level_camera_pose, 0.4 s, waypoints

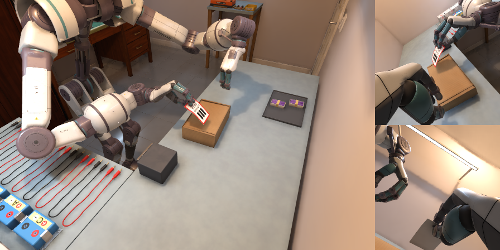R 3 567 792, 82 42 -39, 37 -91 -18, 0, tips 22 52 152, 30 68 154, 6 69 154. L 181 566 948, 4 99 9, 38 -10 92, 14, tips 22 -41 153, 30 -75 155, 6 -75 154. Base. Camera 1582, -1 66 75, 100 1 0
R501642448582542461537409482000t500500500i500500500m500500500 L545642487504599509538490592014t500500500i500500500m500500500 B500500500

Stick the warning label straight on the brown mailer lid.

R517642460584540463537408484000t501512496i499490496m501495497 L545641487503600509538490592014i500499500m500499500
